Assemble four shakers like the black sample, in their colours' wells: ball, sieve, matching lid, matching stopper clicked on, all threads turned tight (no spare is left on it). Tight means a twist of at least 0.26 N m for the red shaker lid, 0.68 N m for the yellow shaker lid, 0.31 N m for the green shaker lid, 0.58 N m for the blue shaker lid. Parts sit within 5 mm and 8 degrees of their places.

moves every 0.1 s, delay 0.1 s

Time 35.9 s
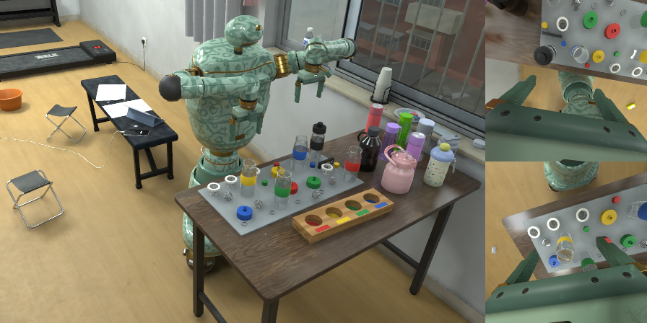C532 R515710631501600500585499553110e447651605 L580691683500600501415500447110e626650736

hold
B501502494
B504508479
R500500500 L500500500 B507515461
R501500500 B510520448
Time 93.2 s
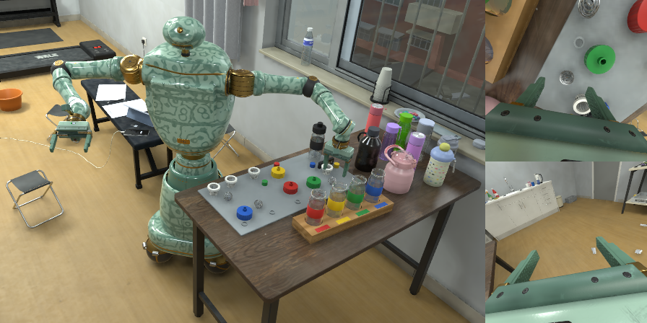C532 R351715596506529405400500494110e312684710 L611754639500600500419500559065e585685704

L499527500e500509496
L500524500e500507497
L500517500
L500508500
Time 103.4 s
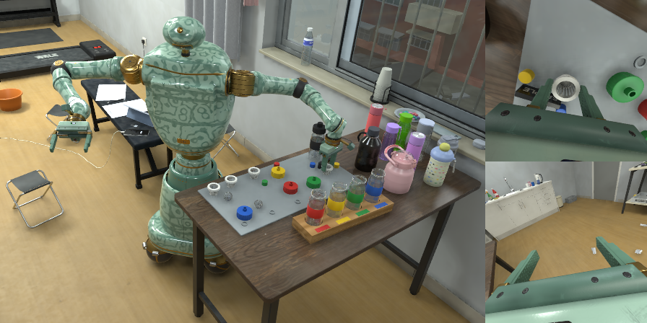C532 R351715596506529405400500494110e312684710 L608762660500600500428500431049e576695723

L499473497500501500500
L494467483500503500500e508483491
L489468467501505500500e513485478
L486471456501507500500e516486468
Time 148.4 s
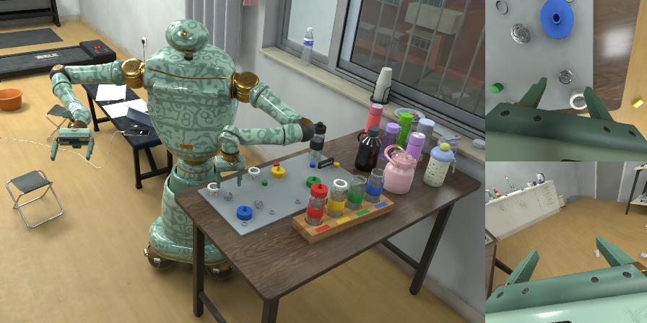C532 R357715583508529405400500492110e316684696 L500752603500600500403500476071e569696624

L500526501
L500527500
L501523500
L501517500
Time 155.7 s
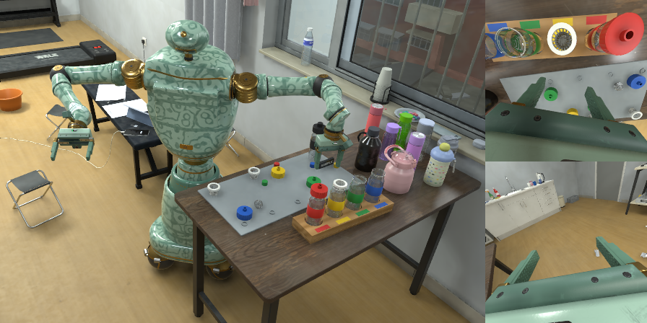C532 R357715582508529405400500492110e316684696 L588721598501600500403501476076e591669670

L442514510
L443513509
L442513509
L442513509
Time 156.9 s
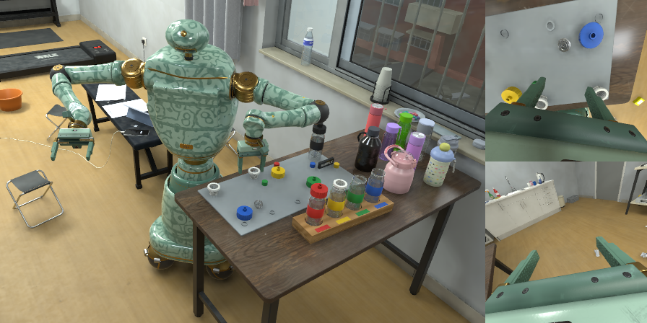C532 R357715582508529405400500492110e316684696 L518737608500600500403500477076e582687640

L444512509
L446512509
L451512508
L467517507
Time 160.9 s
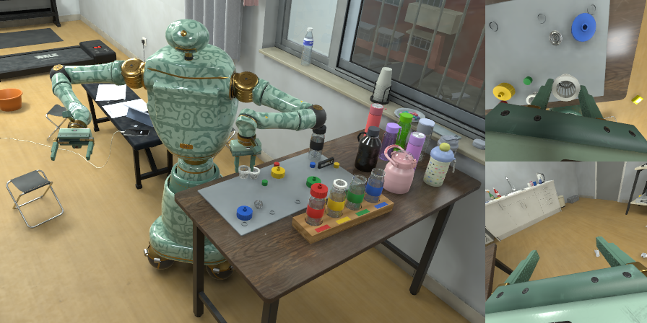C532 R357715583508529405400500492110e316684696 L517736609500600500403500477048e580688637

L555485491
L554485491
L554485492
L554485492
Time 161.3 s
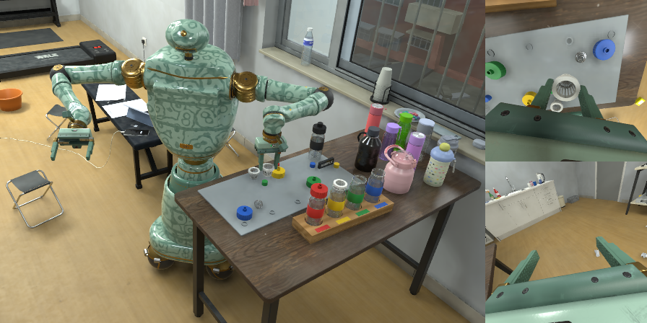C532 R357715583508529405400500492110e316684696 L539730605500600500403500477048e589677655

L554485492
L555485492
L554485492
L554485492e501497512
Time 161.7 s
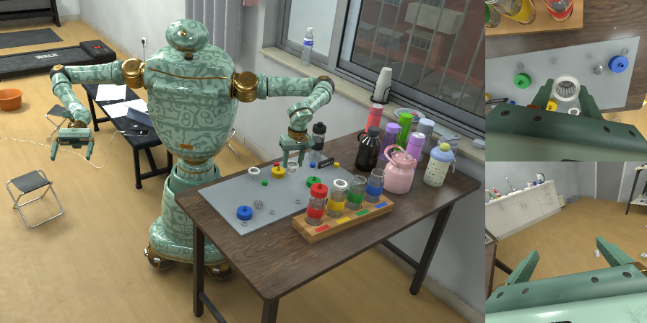C532 R357715583508529405400500492110e316684696 L562724602500600500403500476048e591669667

L554485492
L553485491
L553485491
L553486492
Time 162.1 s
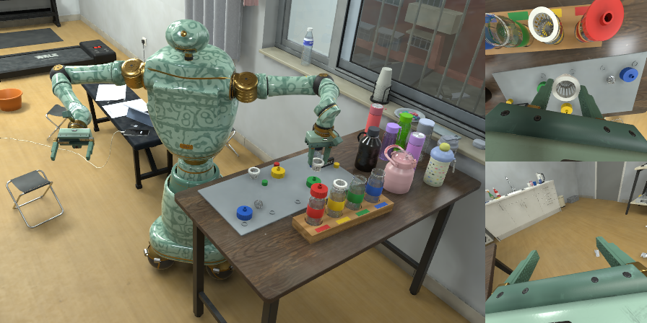C532 R357715583508529405400500492110e316684696 L584717599500600500403500476048e591668670

L553486492
L553486491
L553487490
L551496491
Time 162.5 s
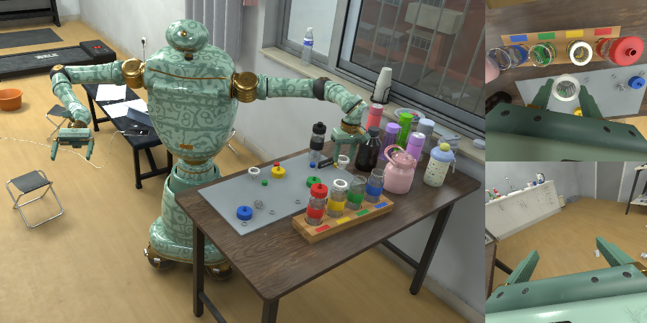C532 R357715583508529405400500492110e316684696 L607711595499600500403500477048e591670665

L546507492500500499500
L530525495
L514538497
L505537499
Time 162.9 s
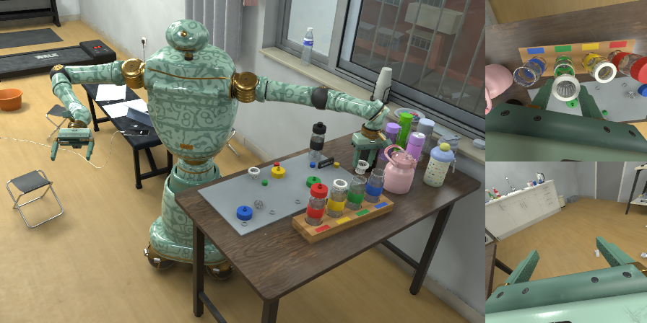C532 R357715582508529405400500492110e316684696 L623719593500600500403500477048e589676655

L501527499
L499515499
hold
hold
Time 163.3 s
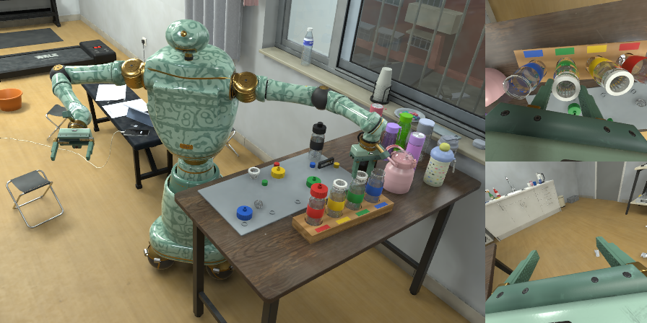C532 R357715582508529405400500492110e316684696 L624726593500600500403500477048e589676656

hold
L500501500
L499503501
L499504501
L500504501
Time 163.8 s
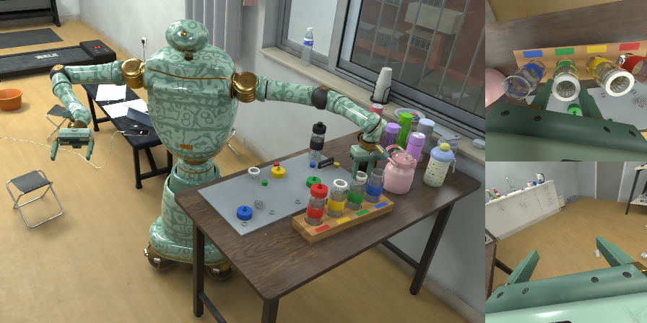C532 R357715582508529405400500492110e316684696 L623727593500600500403500477048e589676656

L500505501
L500505501
L500500500
hold
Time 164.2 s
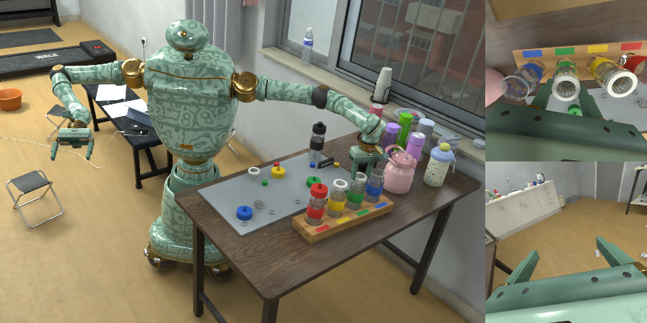C532 R357715583508529405400500492110e316684696 L623728593501600500403501477048e589675657

hold
hold
hold
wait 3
L499501501
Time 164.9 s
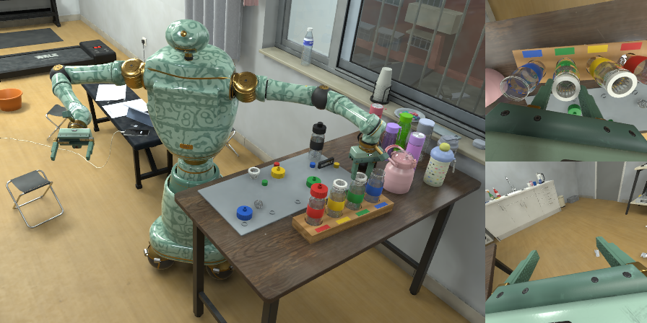C532 R357715583508529405400500492110e316684696 L623728593500600500403501477048e589676657

hold
L500501500
hold
L500502500
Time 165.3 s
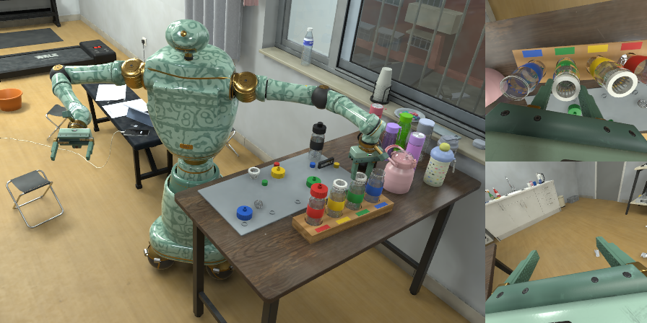C532 R357715583508529405400500492110e316684696 L623728593501600500403501477048e589675657

hold
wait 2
L499501499
L499499500
hold
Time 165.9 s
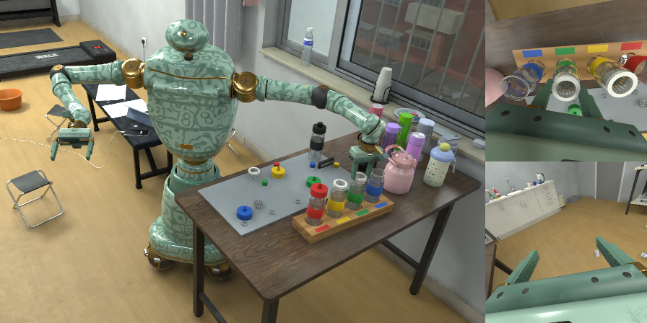C532 R357715583508529405400500492110e316684696 L623728593501600500403501477048e589676657

L500499500
L500500500
L500502500
L500505500
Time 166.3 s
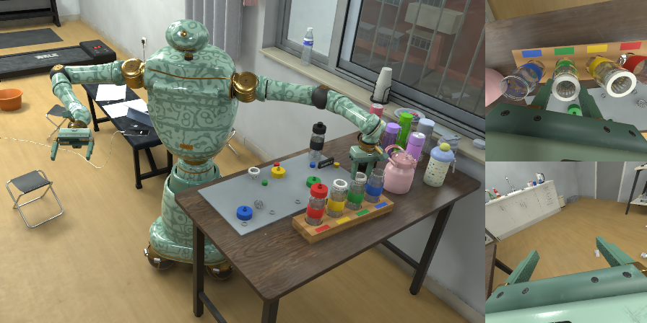C532 R357715583508529405400500492110e316684696 L623728593500600500403500477048e589676657

L500507500
L500500500
hold
hold
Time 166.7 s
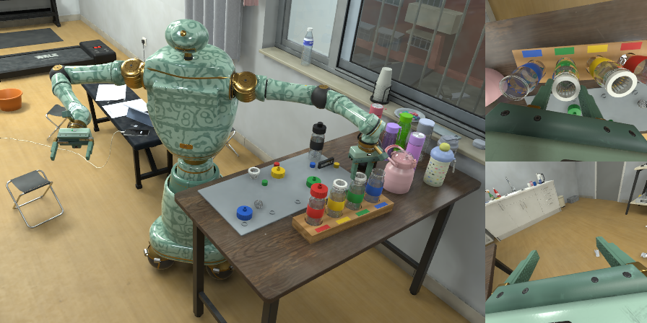C532 R356715583508529405400500492110e316684696 L623728593501600500403501477048e589676657

hold
hold
hold
hold
hold
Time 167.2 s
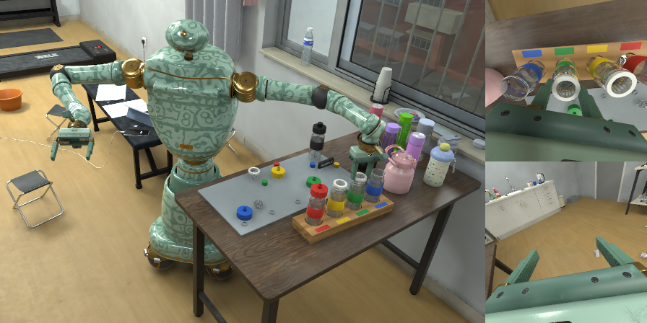C532 R357715583508529405400500492110e316684696 L623728593501600500403501477048e589676657

L500501500
hold
L500502500
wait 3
L500501500
L500499500
L499498501
L499498501
L499500501
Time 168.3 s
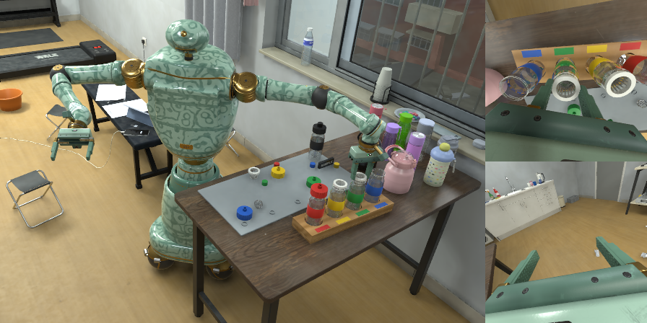C532 R357715582508529405400500492110e316684696 L623728593500600500403500477048e589676657

L499503500
L500505500
L500506500
L500500500
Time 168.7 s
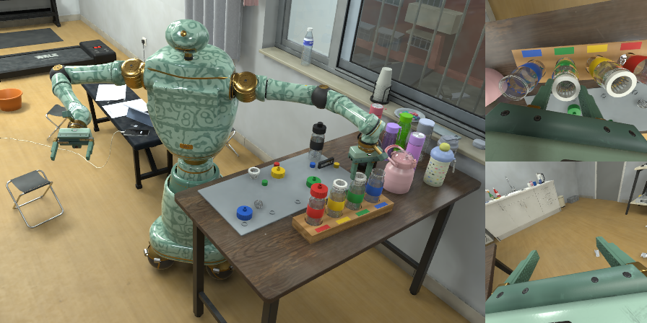C532 R356715583508529405400500492110e316684696 L623728593501600500403501477048e589675657

hold
hold
hold
hold
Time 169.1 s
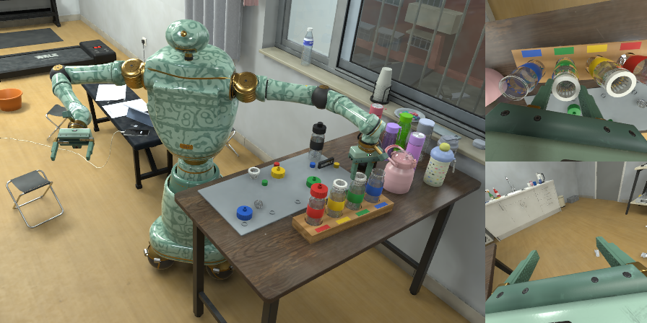C532 R357715583508529405400500492110e316684696 L623728593500600500403500477048e589675657

hold
hold
L500501500
L500502500
hold
L500503500
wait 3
L499503500
hold
L501503501
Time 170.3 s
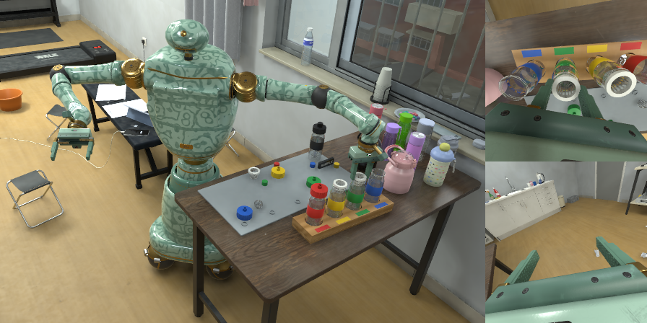C532 R357715583508529405400500492110e316684696 L623728593501600500403501477048e589675657

hold
L501503499
hold
L500503498
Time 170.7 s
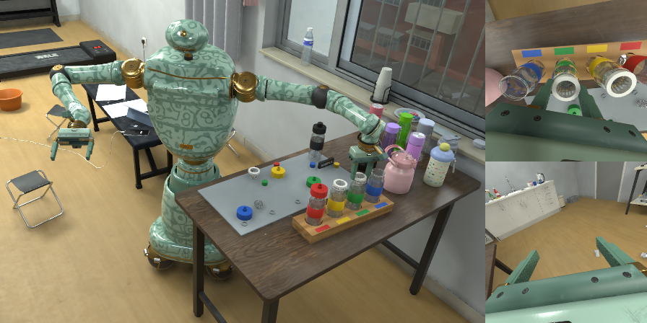C532 R357715583508529405400500492110e316684696 L623728593501600500403501477048e589675657

hold
hold
L499503500
L498503500
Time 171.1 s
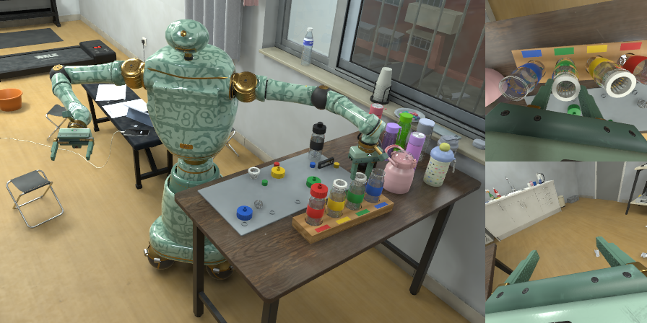C532 R357715583508529405400500492110e316684696 L623728593501600500403501477048e589676656

hold
L499503500
L499503501
hold
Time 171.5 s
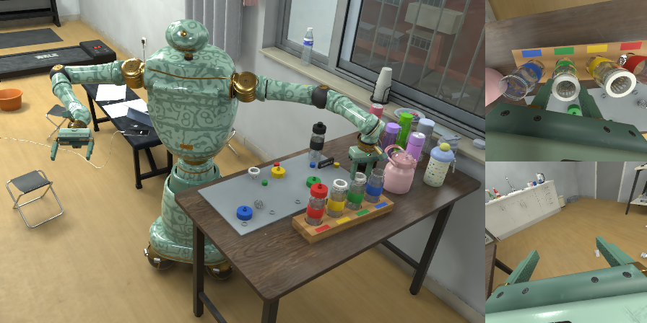C532 R357715583508529405400500492110e316684696 L623728593501600500403501477048e589675657

L499503502
L500503502
L501503501
L502504500
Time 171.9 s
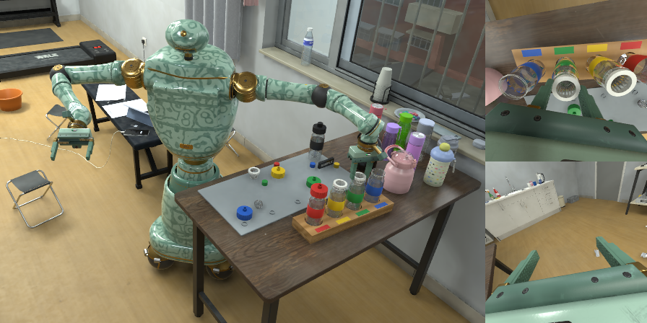C532 R357715583508529405400500492110e316684696 L623728594501600500403501477048e590675658

L502503500500499501500
L502503500
L502503500
L502503500
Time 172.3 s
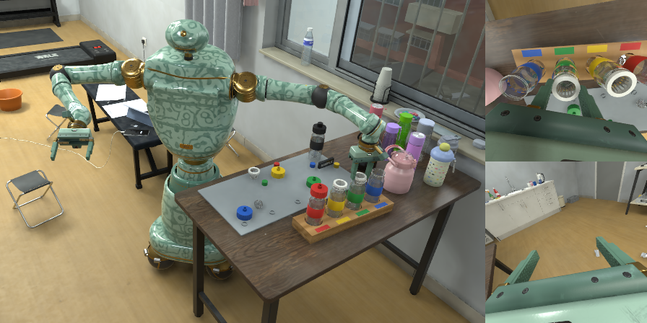C532 R357715583508529405400500492110e316684696 L623728593500600500403500476048e589675657

L502503499
L501503498
hold
L501503499
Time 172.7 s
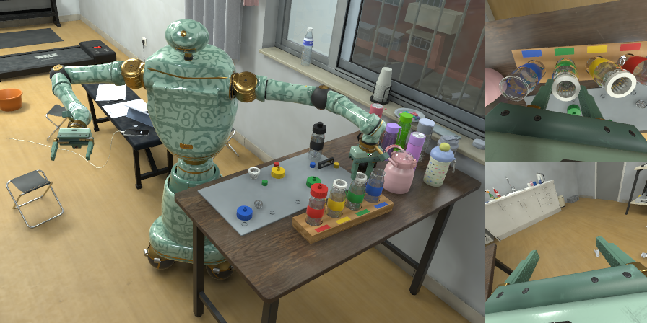C532 R356715583508529405400500492110e316684696 L623728593500600500403500476048e589676656

L500503498
hold
L499503499
L498503499
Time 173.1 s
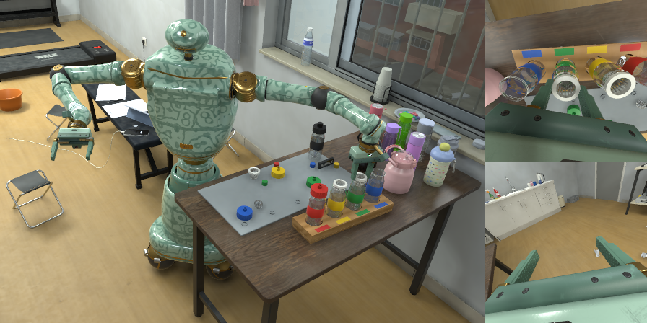C532 R357715583508529405400500492110e316684696 L623728593500600500403500476048e589676656

hold
L498503499
L498503499
L498503499
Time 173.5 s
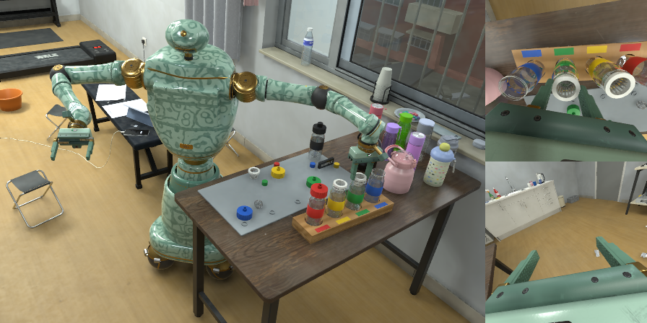C532 R357715583508529405400500492110e316684696 L623728593501600500403501476048e589676656

L497503500
hold
L498503501
L499503501
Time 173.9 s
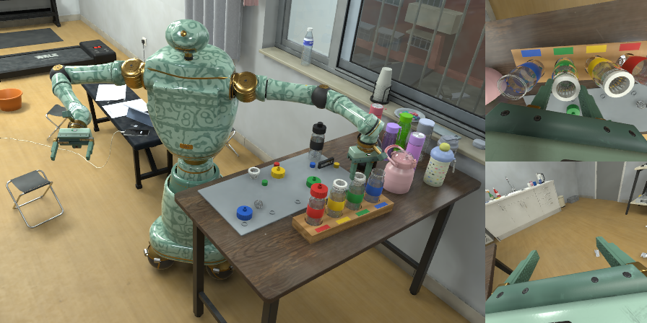C532 R357715583508529405400500492110e316684696 L622728593501600500403501476048e590675657

L500503501
L500503502
hold
L500503502
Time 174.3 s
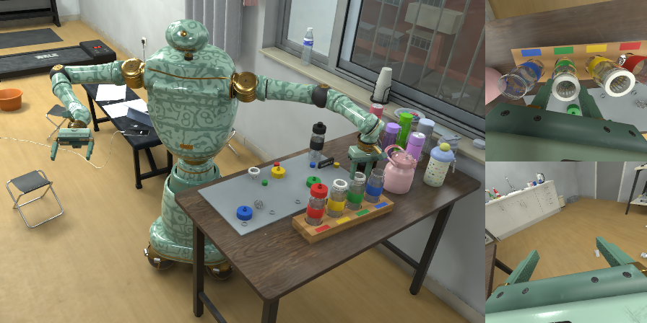C532 R357715583508529405400500492110e316684696 L622728593501600500403501476048e590675658

L501503501
L501503501
L501503501
L501503501
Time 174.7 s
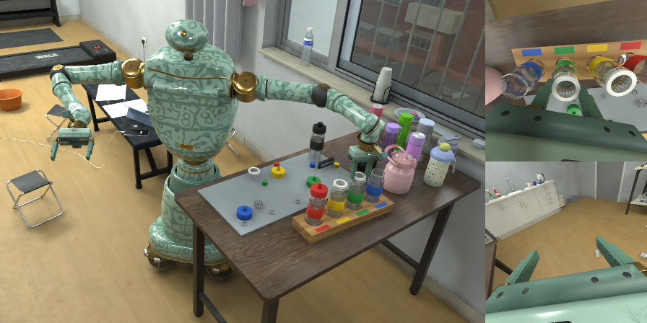C532 R357715583508529405400500492110e316684696 L623728594501600500403501476048e590675658

L502503501
hold
L502503500
L502503500
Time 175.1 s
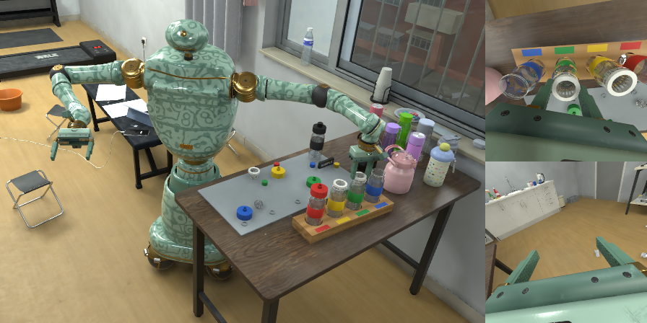C532 R356715583508529405400500492110e316684696 L623728594500600499403500476048e590675658

L503503500
L503503500
L502503499
L502503499
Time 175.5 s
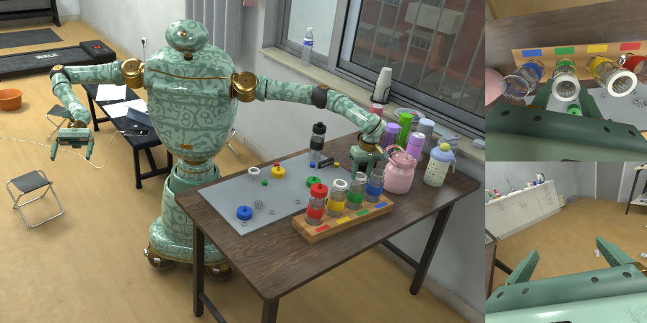C532 R356715583508529405400500492110e316684696 L623728594499600499403499476048e589675657

hold
L502503499
hold
L502503498
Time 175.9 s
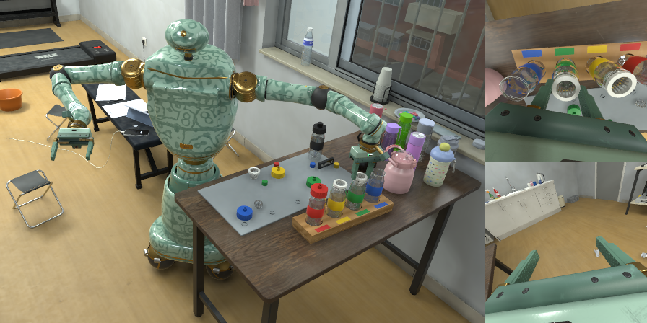C532 R356715583508529405400500492110e316684696 L624728593500600500403499476048e589676656

L501503499
L501503499
L500503499
L500503498
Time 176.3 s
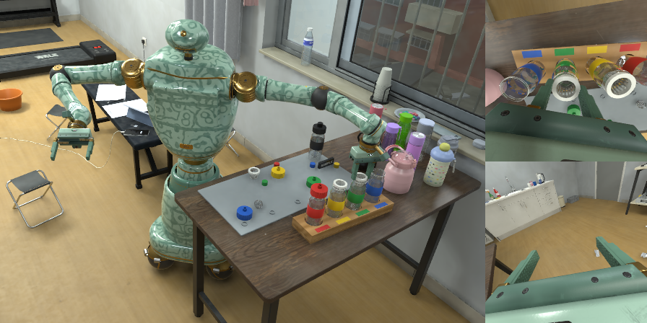C532 R357715583508529405400500492110e316684696 L624728593500600500403500476048e589676656

L499503498
L499503499
L499503499
L498503499
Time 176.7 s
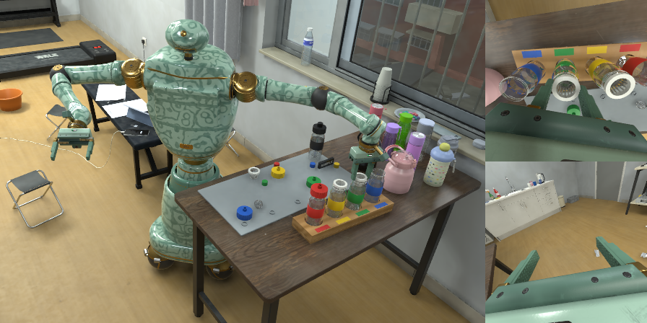C532 R357715583508529405400500492110e316684696 L623728592501600500403501476048e589676656

L498503498
L498503498
L497503499
hold
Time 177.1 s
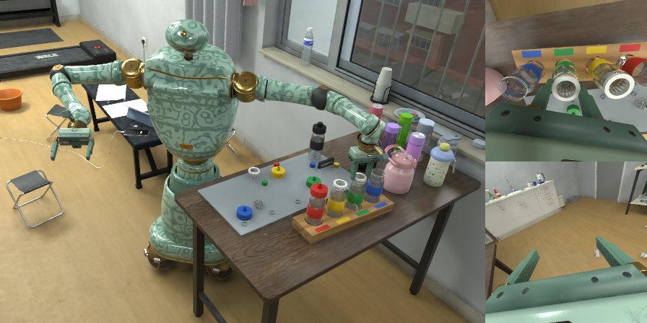C532 R357715583508529405400500492110e316684696 L623728592501600500403501476048e589676656

L498503500
L498503500
L498503501
hold
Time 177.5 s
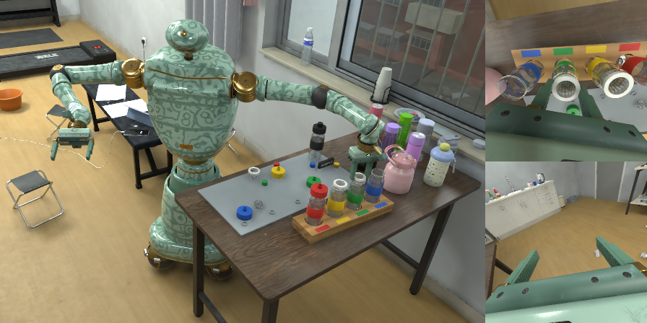C532 R357715583508529405400500492110e316684696 L622728592501600500403501476048e589676657

hold
L498503500
L499503501
L499503501
